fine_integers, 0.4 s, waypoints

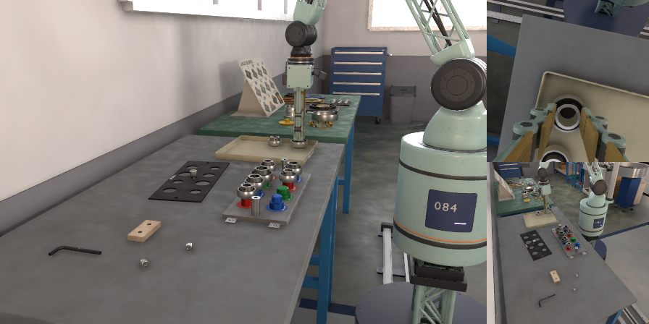R -112 -488 861, 0 0 -100, 100 9 0, 39. Base. Camera 1432 -188 1218, -91 -30 -29, -31 95 -1
-11227,-48777,86077,-21176,-23162,-16,3893,0,0,0

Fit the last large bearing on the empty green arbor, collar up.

-4944,-50456,90105,-21178,-23173,-12,2945,9,-2,1
